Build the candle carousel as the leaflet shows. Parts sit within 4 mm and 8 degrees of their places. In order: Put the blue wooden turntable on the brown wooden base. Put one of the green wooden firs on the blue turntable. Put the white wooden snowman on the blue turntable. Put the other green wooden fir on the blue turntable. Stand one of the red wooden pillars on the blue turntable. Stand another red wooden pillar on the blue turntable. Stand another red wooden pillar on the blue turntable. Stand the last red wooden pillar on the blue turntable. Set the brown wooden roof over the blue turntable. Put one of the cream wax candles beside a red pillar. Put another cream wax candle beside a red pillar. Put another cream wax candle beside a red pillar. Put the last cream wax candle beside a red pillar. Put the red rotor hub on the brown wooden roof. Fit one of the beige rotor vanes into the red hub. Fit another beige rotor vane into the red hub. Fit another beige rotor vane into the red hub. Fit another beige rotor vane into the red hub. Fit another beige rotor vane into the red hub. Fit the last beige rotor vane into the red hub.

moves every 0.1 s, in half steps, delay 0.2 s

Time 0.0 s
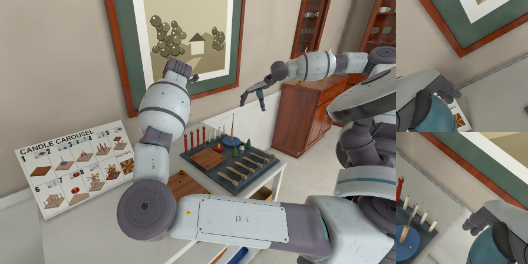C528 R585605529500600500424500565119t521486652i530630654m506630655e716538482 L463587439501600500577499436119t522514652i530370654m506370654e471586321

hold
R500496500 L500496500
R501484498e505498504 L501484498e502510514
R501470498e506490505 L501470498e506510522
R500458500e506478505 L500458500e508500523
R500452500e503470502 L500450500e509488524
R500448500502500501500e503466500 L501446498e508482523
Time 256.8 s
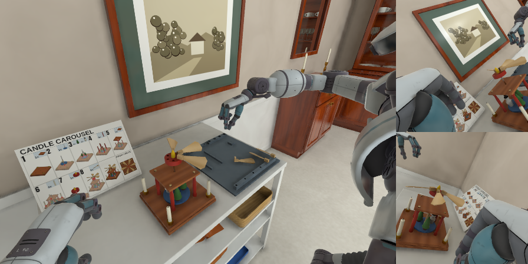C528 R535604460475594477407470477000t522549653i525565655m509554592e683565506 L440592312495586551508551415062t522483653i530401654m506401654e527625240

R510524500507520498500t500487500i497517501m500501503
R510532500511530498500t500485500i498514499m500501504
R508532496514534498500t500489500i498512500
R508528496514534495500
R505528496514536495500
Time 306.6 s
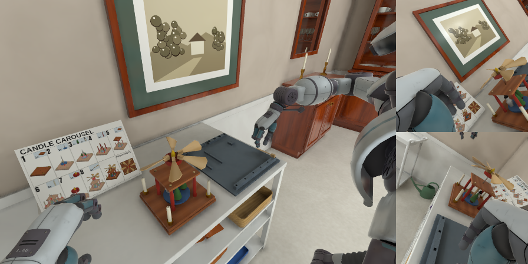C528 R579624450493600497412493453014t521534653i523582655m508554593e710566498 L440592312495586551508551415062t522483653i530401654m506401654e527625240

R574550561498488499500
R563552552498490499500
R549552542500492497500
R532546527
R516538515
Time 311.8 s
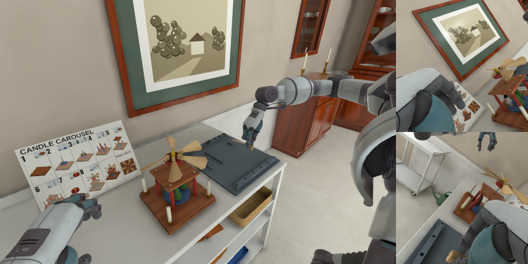C528 R560623449494600496426493433000t521545652i524571655m509556579e688570504 L440592312495586551508551414062t522483653i530401654m506401654e527625240

R412454457500488503500e385496504
R410452457500488503500e386492499
R410454457500490503500
R411452458502490504500
R411454458502488504500
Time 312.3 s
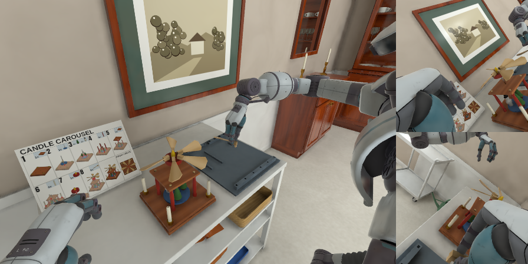C528 R537610438494600496434493425000t521545652i524571655m509556579e657570506 L440592312495586551508551414062t522483653i530401654m506401654e527625240

R411452458500488503500e390476477
R411454458500490503500
R411454458500490503500
R411456458502490501500
R410452457500490503500e400472457
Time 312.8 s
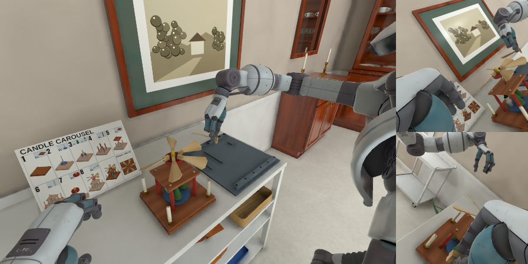C528 R513598427492600496442492419000t521545652i524571655m509556579e628565502 L440592312495586551508551414062t522483653i530401654m506401654e527625240

R410452457502490504500
R410454457502490504500
R410462457500492503500
R406472455500492503500e411480438
R410494457500494503500e417484438
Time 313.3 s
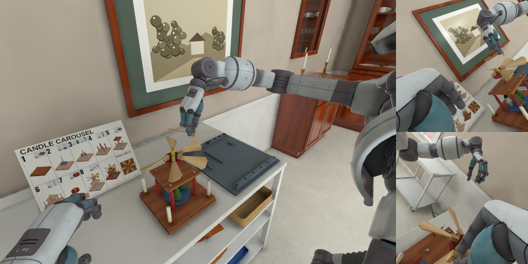C528 R489586416492600496450492413000t521545652i524571655m509556579e602559490 L440592312495586551508551414062t522483653i530401654m506401654e527625240

R417520460500494503500t503513496m500500499e426500439
R437546470e448518453
R462560484
R485558496
R499546502502500501500
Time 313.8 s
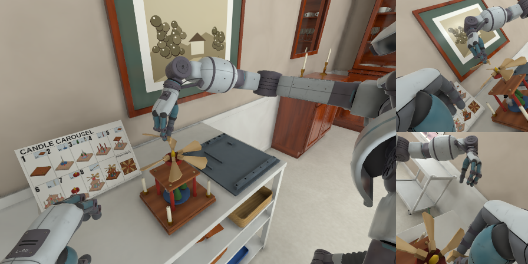C528 R467586405492600495456492411000t521544652i524571655m509556579e581558474 L440592311495586551508551414062t522483653i530401654m506401654e527625240

R502526501
hold
hold
hold
hold
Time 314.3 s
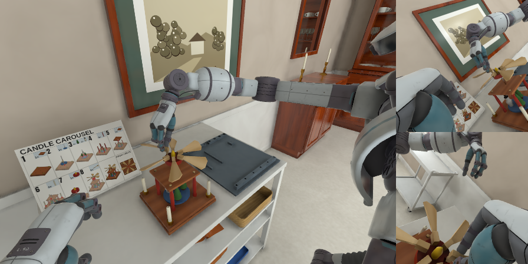C528 R465596405491600496456492411000t522544652i524571655m509556578e580563473 L440592312495586551508551415062t522483653i530401654m506401654e527625240

hold
hold
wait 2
R502502501499500502500
R502504501498502503500
R503508500498502503500
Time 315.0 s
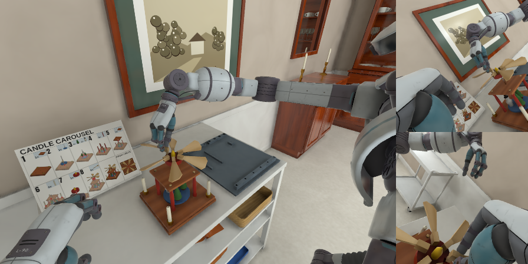C528 R465596405491599496456492411000t522544652i524571655m509556578e580563473 L440592312495586551508551415062t522483653i530401654m506401654e527625240

R502510501499502502500
R500510500
R500510500
R500510500
R500510500
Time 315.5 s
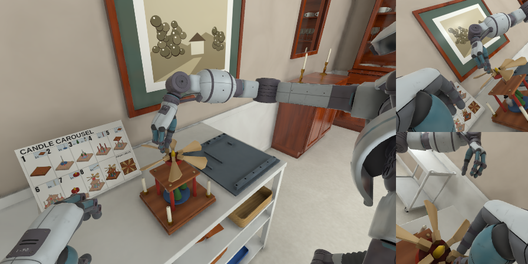C528 R465598405489599495455490411000t522544652i524571655m509556578e582565474 L440592312495586551508551415062t522483653i530401654m506401654e527625240

R500510500
R500510500
R500508500
hold
hold
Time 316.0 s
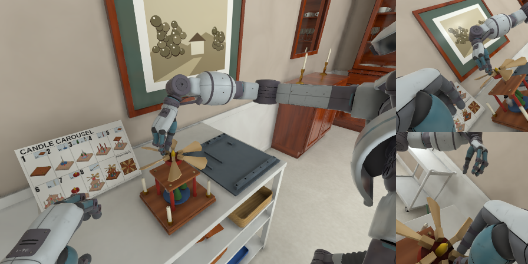C528 R465601405489599494455490411000t522544652i524571655m509556578e582567474 L440592312495586551508551415062t522483653i530401654m506401654e527625240

hold
R499502502497498498500
R497504500495496494500e492500491
R497504500
hold
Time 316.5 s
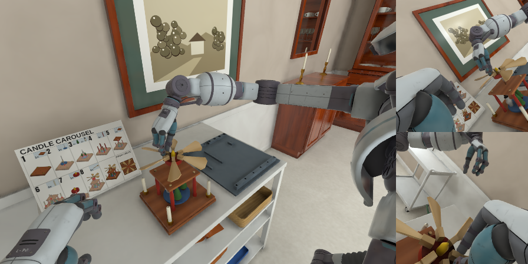C528 R465601405490599494455490411000t522544652i524571655m509556578e582568474 L440592312495586551508551415062t522483653i530401654m506401654e527625240

hold
hold
Rt501506499i501493498
Rt500501500i500499500
Rt500499500i500501500
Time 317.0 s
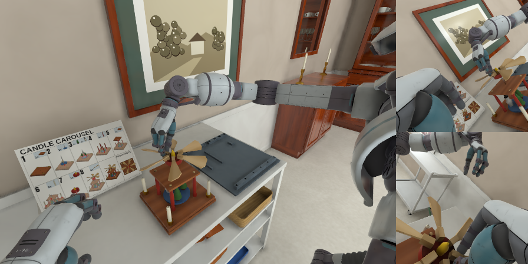C528 R465601405492599492456489411000t522544652i524571655m509556578e581567473 L440592312495586551508551415062t522483653i530401654m506401654e527625240

hold
Rt500499499i500501499
hold
Rt500495500i499505500m500500501
Rt501492500i499508500m500500502
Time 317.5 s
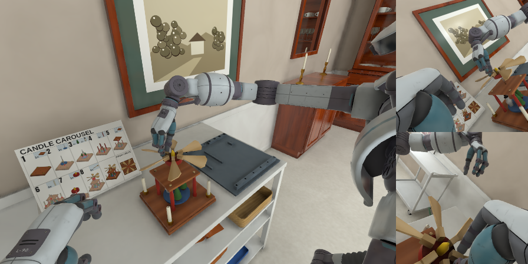C528 R465601405492599492456489411002t521542653i524573655m509556578e581567473 L440592312495586551508551415062t522483653i530401654m506401654e527625240

Rt500494501i499506500m500499509
Rm500499506
R500496500m500499509
R499484502m500500507
R499468502t500496500i499504500
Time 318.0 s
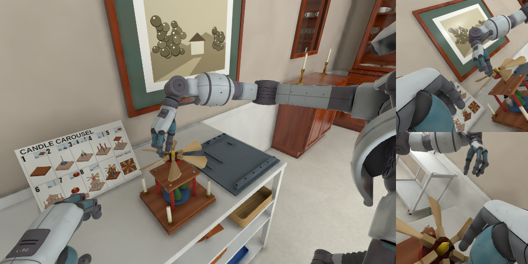C528 R465602405492599492456489411012t521535653i523580654m509555585e581567473 L440592312495586551508551415062t522483653i530401654m506401654e527625240

R500452500t500493500i499508500
R507440500t500490500i499510500m500500502e499464504
R521430506t500489500i499511500e509458514
R544438515t500489500i499511500
R574460525t500492500
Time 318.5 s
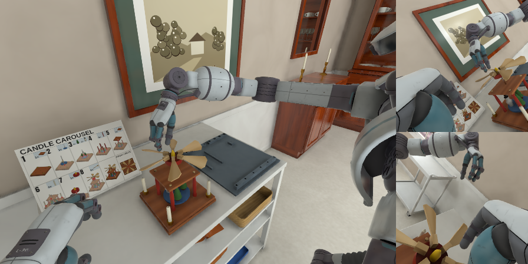C528 R465592405492599492456489411021t521529653i522587655m509554592e581563473 L440592312495586551508551415062t522483653i530401654m506401654e527625240

R590482530
R592494531e572502557
R581500526
R567500520
R549502514
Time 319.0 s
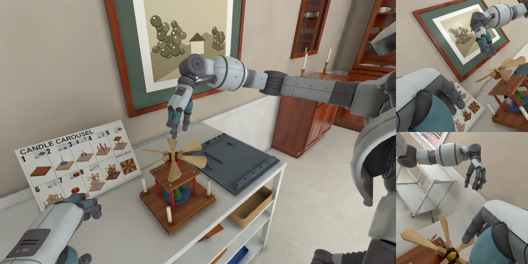C528 R484583411491599493456489411038t521518653i521598655m509554593e595559485 L441592312495586551508551415062t522483653i530401654m506401654e527625240

R534502511
R521502506
hold
R502500501
hold
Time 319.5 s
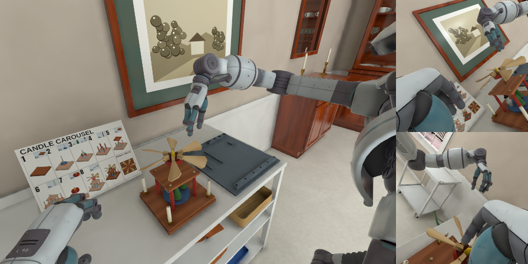C528 R496583415491599492456489411038t521518653i521598655m509554593e605561492 L440592312495586551508551415062t522483653i530401654m506401654e527625240

hold
hold
hold
hold
hold
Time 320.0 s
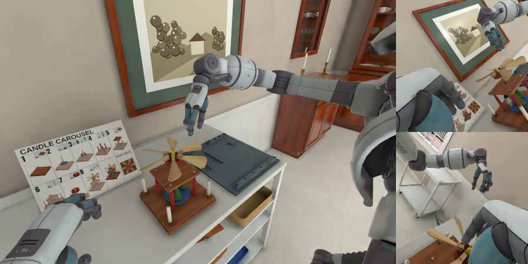C528 R496583415492599492456489411038t521518653i521598655m509554593e606561492 L440592312495586551508551415062t522483653i530401654m506401654e527625240

hold
hold
hold
hold
hold
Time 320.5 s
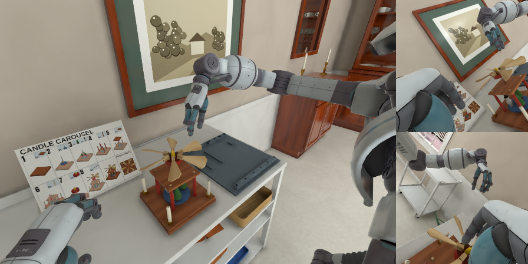C528 R496583415492599492456489411038t521518653i521598655m509554593e606561492 L440592312495586551508551415062t522483653i530401654m506401654e527625240

done
